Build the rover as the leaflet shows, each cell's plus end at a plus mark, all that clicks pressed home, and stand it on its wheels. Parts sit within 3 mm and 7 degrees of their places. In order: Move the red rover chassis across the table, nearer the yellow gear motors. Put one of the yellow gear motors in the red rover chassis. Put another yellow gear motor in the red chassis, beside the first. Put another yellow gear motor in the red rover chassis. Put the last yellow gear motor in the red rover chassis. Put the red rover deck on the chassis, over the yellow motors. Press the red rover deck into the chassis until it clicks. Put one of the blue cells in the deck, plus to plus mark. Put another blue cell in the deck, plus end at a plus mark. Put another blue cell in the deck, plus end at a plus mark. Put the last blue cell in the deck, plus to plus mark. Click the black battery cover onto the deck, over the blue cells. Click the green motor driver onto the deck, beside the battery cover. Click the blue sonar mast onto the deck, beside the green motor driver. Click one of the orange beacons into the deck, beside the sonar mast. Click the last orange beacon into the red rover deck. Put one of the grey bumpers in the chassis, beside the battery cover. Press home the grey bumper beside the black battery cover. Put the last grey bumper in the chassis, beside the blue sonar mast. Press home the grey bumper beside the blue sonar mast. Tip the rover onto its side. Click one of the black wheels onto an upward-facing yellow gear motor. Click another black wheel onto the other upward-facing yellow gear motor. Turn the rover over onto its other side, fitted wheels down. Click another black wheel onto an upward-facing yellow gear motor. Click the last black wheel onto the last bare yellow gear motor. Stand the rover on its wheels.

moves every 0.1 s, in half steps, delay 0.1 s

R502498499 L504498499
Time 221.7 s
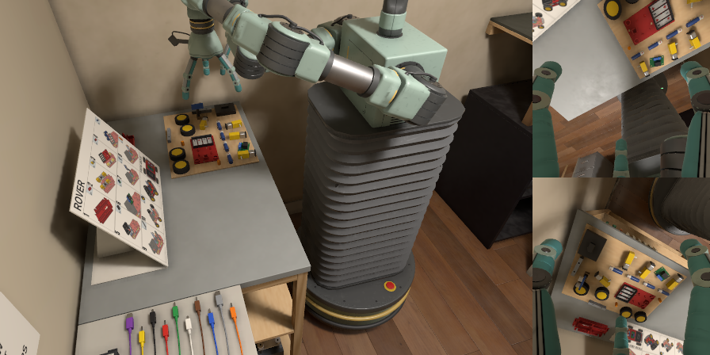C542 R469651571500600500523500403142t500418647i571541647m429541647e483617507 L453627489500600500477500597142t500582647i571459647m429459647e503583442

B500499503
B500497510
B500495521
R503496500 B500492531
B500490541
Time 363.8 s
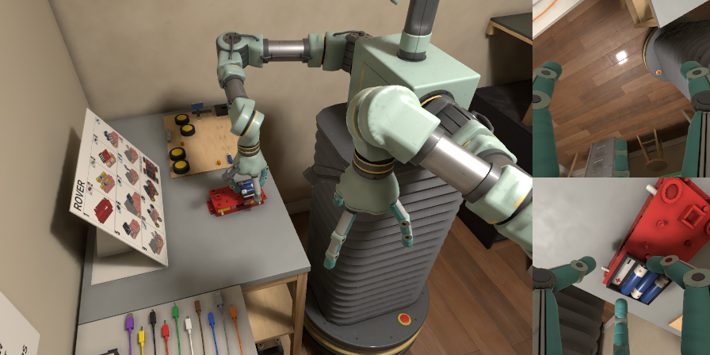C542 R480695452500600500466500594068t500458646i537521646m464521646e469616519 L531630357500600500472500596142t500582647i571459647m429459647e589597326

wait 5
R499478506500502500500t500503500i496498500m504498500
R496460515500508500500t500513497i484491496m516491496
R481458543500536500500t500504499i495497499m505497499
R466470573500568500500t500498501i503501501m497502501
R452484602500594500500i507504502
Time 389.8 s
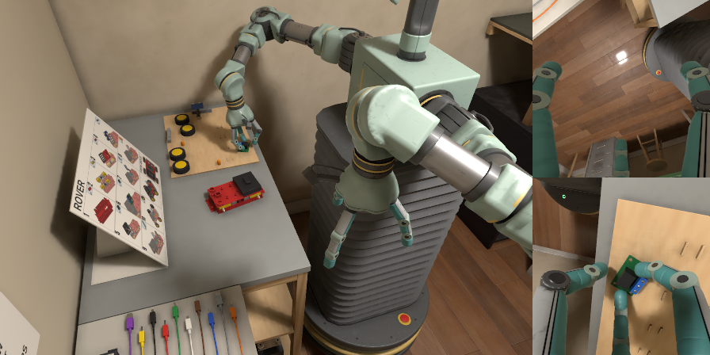C542 R473702521517598498402518508038t500473647i523514647m477513647e493620581 L531630358500600500472500596142t500582647i571459647m429459647e589597326

hold
Rt500505500i497498500m504499500
Rt500509500i493496500m507498500
Rt500504499i495498499m506498499
Rt500506497i491495496m511495496
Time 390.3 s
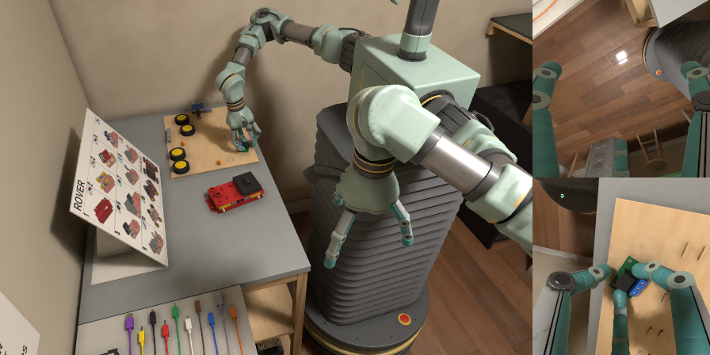C542 R473703521517599498402517509026t500480647i519510646m481510646e493620581 L531630358500600500472500596142t500582647i571459647m429459647e589597326

R504502502t500508496i489494495m512494495
hold
Rt500504499
hold
hold
hold
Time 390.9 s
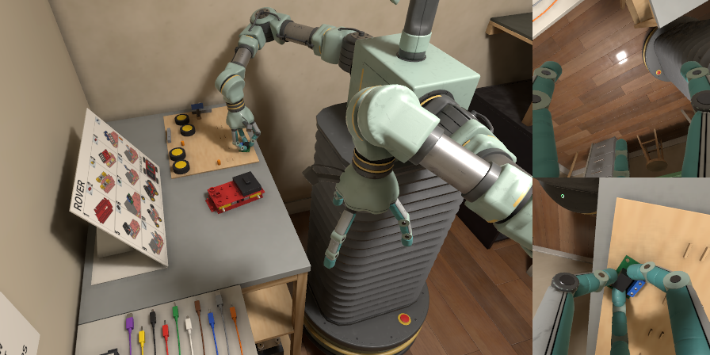C542 R473703521517598498402517508017t500486644i517507645m484506645e493620581 L531630358500600500472500596142t500582647i571459647m429459647e589597326

hold
hold
R502498499
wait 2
R500482500t500505498i485495494m515496494
R502464499t500507496i483494492m517494492
R500440493501508502500
R498430480504522502500t500506497i483494491m517494491
R493438456506552505500
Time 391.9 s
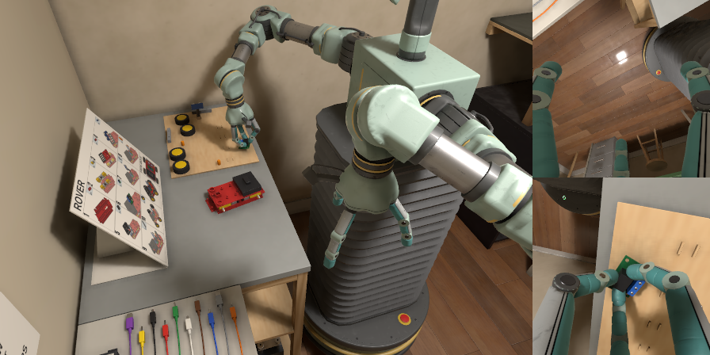C542 R473696520517599498402517512015t500488643i517506645m484505645e494617581 L531630358500600500472500596142t500582647i571459647m429459647e589597326

R489452429510582507500
R485466410511606509500
R483472400510616510500
R482476395508622511500m518495491
R482476395505624511500e449504421
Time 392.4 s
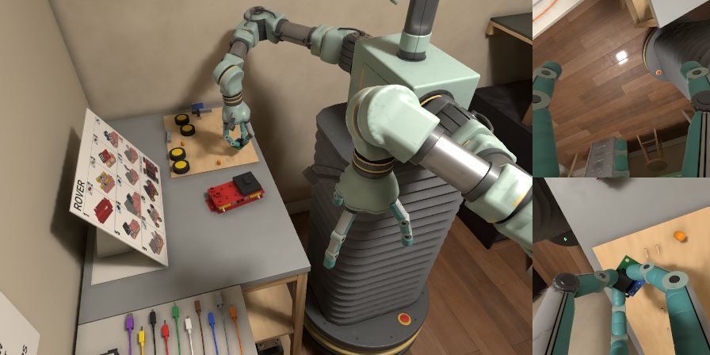C542 R469689503509600497429509570015t500488643i517506645m484505645e486617571 L531630357500600500472500596142t500582647i571459647m429459647e589597326

R482476395503626510500i482494491
R482476395500626510500
R482476395497626510500
R483478397494626509500
R483478397491624509500
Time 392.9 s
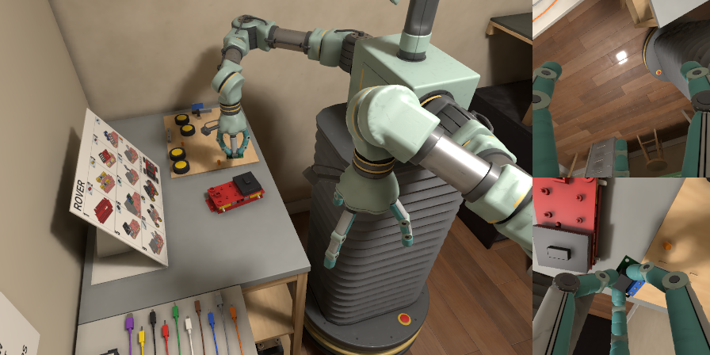C542 R465685482498600495506505600015t500488643i516506645m484505645e476618555 L531630357500600500472500596142t500582647i571459647m429459647e589597326

R483478397489624508500
R483480400487624506500
R484488406486620508500i482495491
R487508419486604505500
R490530434486582505500
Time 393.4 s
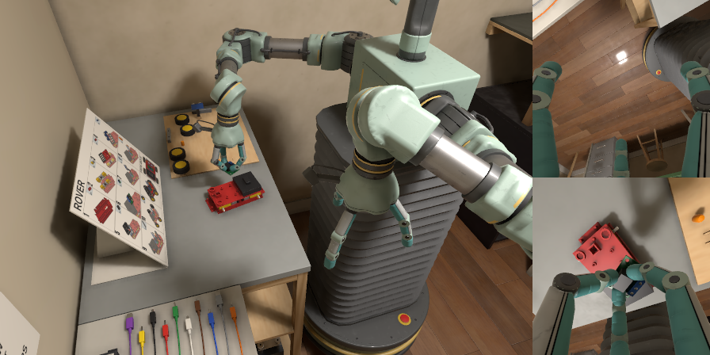C542 R461682462488599493576514564015t500488643i516506645m484505645e471623537 L531630357500600500472500596142t500582647i571459647m429459647e589597326

R493552456491552504500
R497562475m518496491
R499550491t500505498
R502530499
hold
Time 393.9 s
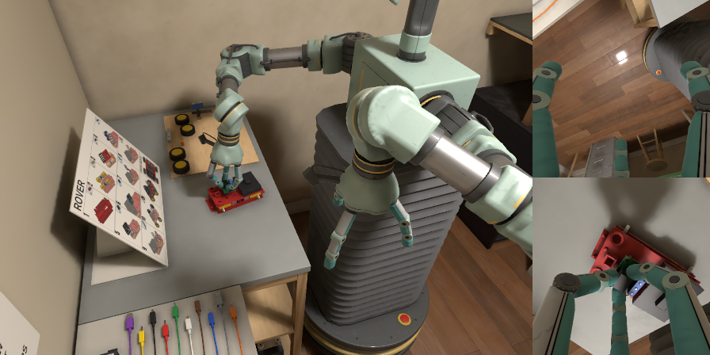C542 R460692456484598492588517544015t500488643i516506645m484506645e471631531 L531630357500600500472500596142t500582647i571459647m429459647e589597326

hold
hold
Rm519496491
hold
R502502503503500493500
R502506503506500488500
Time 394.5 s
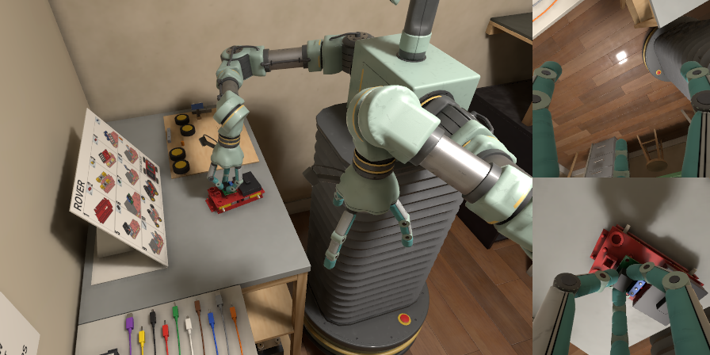C542 R460693456484598492588518544015t500488643i517506645m484506645e471631531 L531630357500600500472500596142t500582647i571459647m429459647e589597326

hold
R501504502
R501506502i481495491
R501512502
R502512503
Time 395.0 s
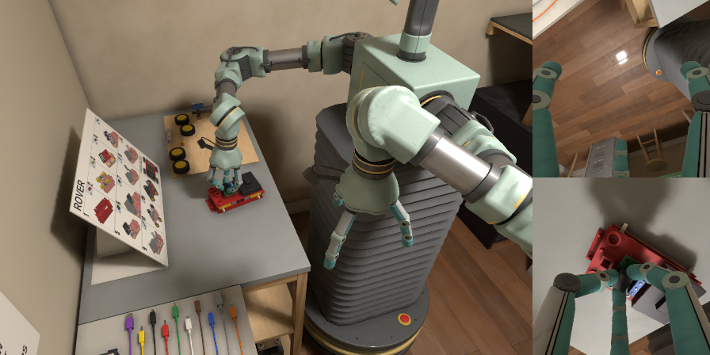C542 R460694456490599495589512545015t500488643i517507645m484506645e471632530 L531630357500600500472500596142t500582647i571459647m429459647e589597326

hold
hold
hold
hold
Rm519495490
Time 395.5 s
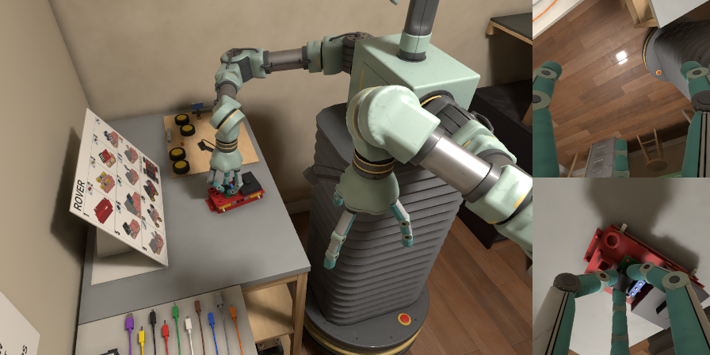C542 R460696457490599495589512545015t500488643i517507645m484506645e471633530 L531630357500600500472500596142t500582647i571459647m429459647e589597326

Rt500508496i477493487m522493487
R501504502t500517489i467487476m532487476
R501510502t500519488i465485473m535486473
R501516502i464486473m535486473
R501522502
Ri465486474
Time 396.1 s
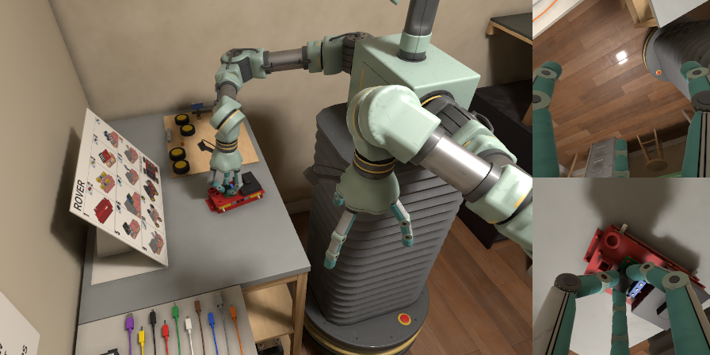C542 R460696456489599495589512545013t500490642i516506644m485506644e471633530 L532630357500600500472500596142t500582647i571459647m429459647e589597326

hold
Rt500519487i467484475m532484475
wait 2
R501510502
R501504502
R501496502
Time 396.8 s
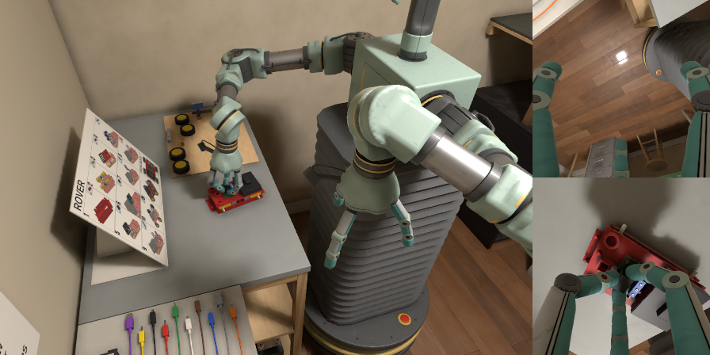C542 R460697457490599495589511545013t500490642i516506644m485505644e471633529 L532630357500600500472500596142t500582647i571459647m429459647e589597326

R503488500
hold
R504488502
hold
R502492503
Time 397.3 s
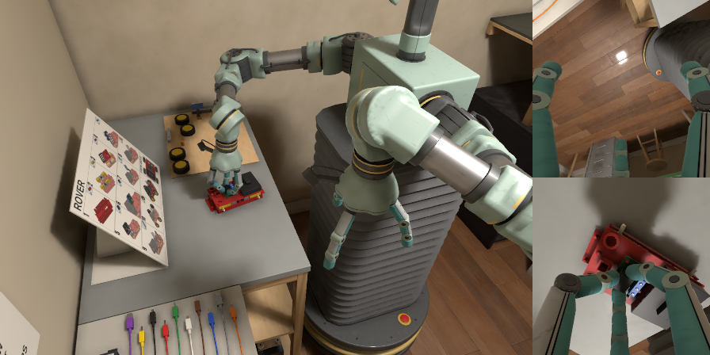C542 R460696456490599495589511545013t500490642i516506644m485505644e471633529 L531630357500600500472500596142t500582647i571459647m429459647e589597326

hold
hold
R501500502t500521485i464483470m536483470
R501506502t500518488i469486478m530486478
Rt500506496i488494494m511494494
Rt500499500i501500500m499500500
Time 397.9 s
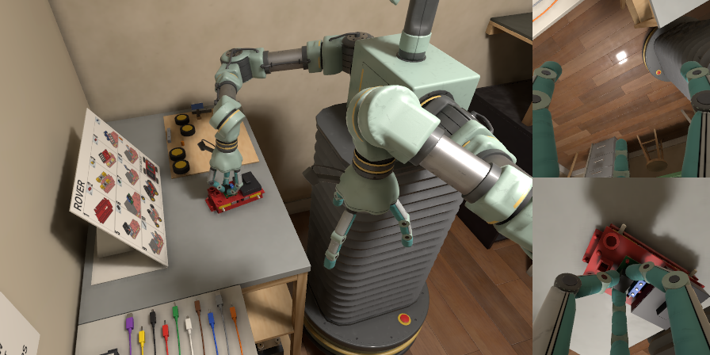C542 R460696456490599495589512545014t500489642i516506644m485505644e471633530 L531630357500600500472500596142t500582647i571459647m429459647e589597326

Rt500498500i502501500m498501500
R501500502t500498500i502502500m498502500
Rt500498500i502502500m498502500
hold
hold
hold
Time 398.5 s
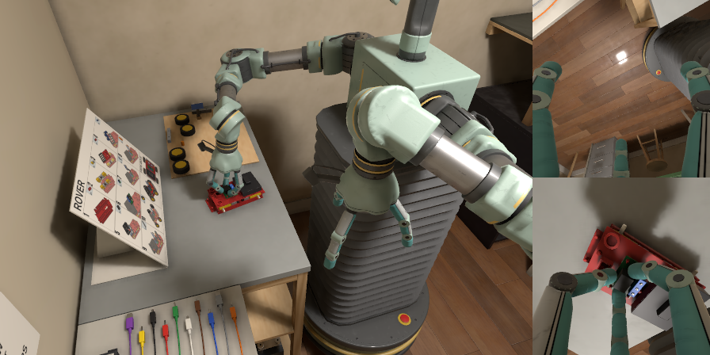C542 R460696456489599495589512545022t500485643i520508644m481508644e471633529 L531630357500600500472500596142t500582647i571459647m429459647e589597326

hold
Ri502502501m498501501
hold
Rm498502501
hold
Ri502502501
Rm498502501
hold
Ri502502501m497502501
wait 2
R501476502i502502501
R501454504t500494501i505505502m495504502
R496434515500496500500t500491502i505505502m495505502
R490428534500488500500t500490503i502504501m497504501
R480444568503478500500
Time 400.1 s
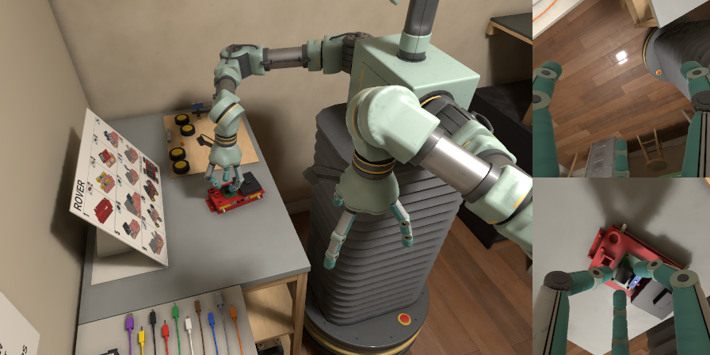C542 R460690457490599495588512546034t500478644i524512646m476512646e470630530 L531630357500600500472500596142t500582647i571459647m429459647e589597326

R469464601504466499500t500496501
R461482625506460498500t500497501m500501501
R458490635506456498500
R456492639506454498500m500501500
R459492639506454498500
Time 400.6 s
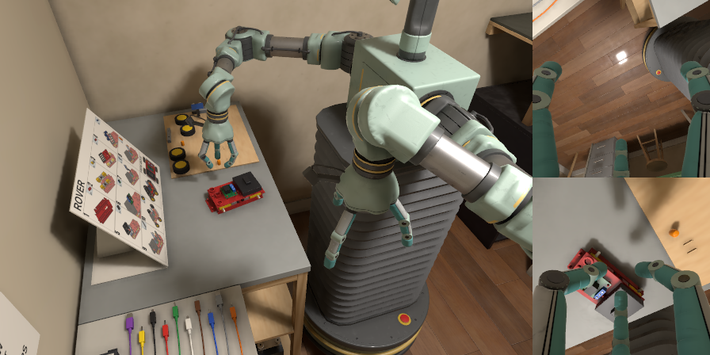C542 R452684480492600496573509568040t500472647i524514646m476514647e475621551 L531630358500600500472500596142t500582647i571459647m429459647e589597326

R457492641506454498500
R457492641504454499500
R457492641504452499500
R458492638503452498500
R459492639505452497500
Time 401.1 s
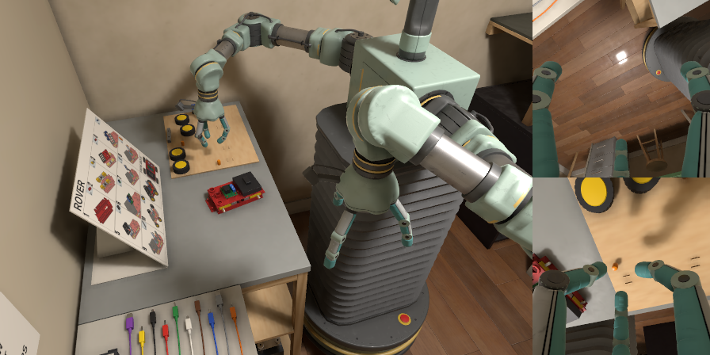C542 R444683508494600497548506587040t500472647i524514646m476514646e484618569 L531630358500600500472500596142t500582647i571459647m429459647e589597326

R456492639505454497500
R456492639506454498500
R456492639504454499500
R458492638503452498500
R459492639503452498500
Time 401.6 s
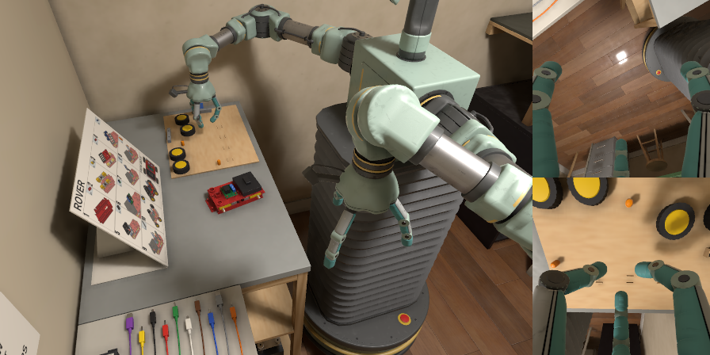C542 R436682532497600498522503598040t500472647i524514646m476514646e491616578 L531630358500600500472500596142t500582647i571459647m429459647e589597326

R459492639503452498500
R459494639503452498500
R458492638503454498500
R459494632503454498500
R467504612503462498500
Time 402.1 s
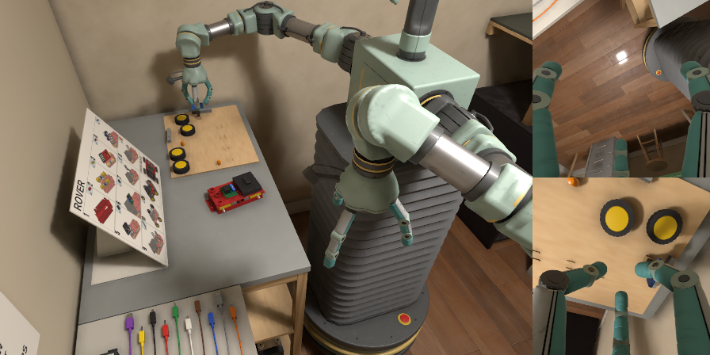C542 R428681559499600499490501600040t500472647i524514646m476514646e495615582 L531630358500600500472500596142t500582647i571459647m429459647e589597326

R475516586503470500500
R487518554503480500500
hold
hold
hold
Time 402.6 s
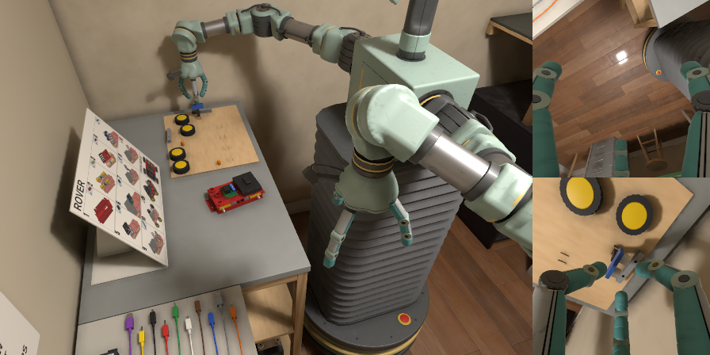C542 R423684574500600500474500596040t500472647i524514646m476514646e493616580 L531630358500600500472500596142t500582647i571459647m429459647e589597326

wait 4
R503496498
hold
R503496498
hold
hold
R503516498
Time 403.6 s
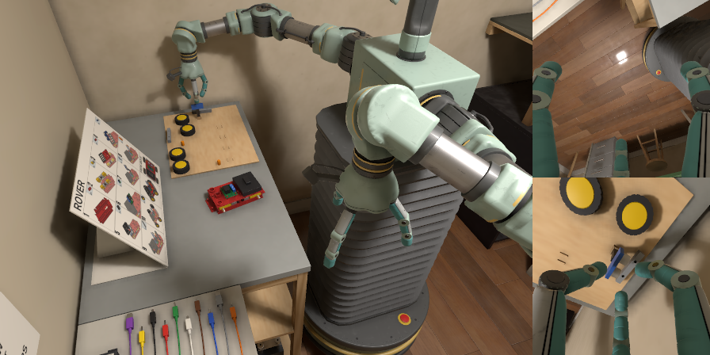C542 R423684573500600500473500596040t500472647i524514646m476514646e493616580 L531630358500600500472500596142t500582647i571459647m429459647e589597326

R503536498500502500500
R503546498
R502542499
R502526499
hold
